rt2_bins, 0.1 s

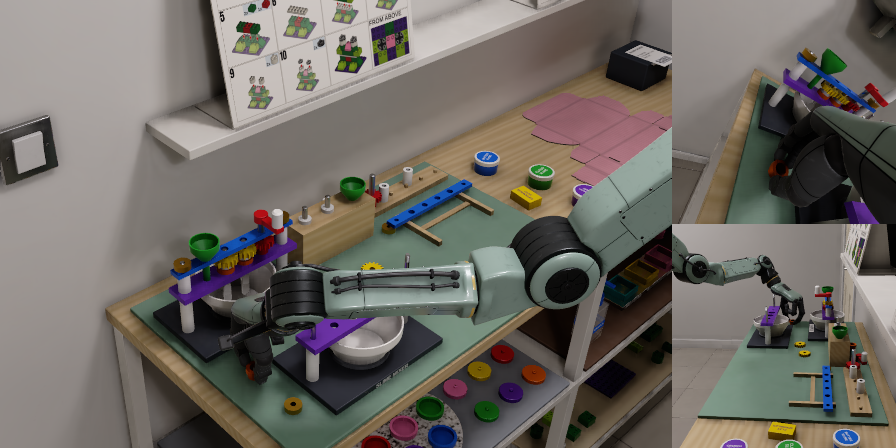R 692 316 37, 2 -2 -100, 80 -60 2, 22, tips 20 35 149, 30 76 149, 8 75 150, -13 49 74. Base. Camera 115 1134 1000, 39 -72 -57, -87 -49 3

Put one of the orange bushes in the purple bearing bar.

0 128 123 137 128 128 130 240 128 129 128 128 128 128 128 128 128 128 128 127 128 128 128
